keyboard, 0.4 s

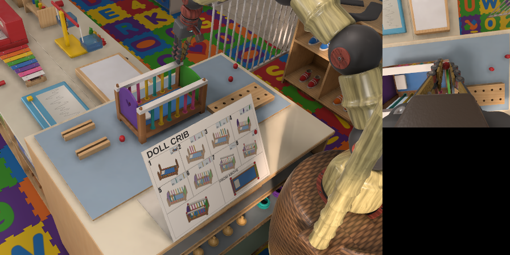R 0 844 1252, -14 97 20, 82 0 57, 19. Base. Camera 1037, 4 70 71, 100 -5 0

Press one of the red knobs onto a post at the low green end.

> d1 f5 x19
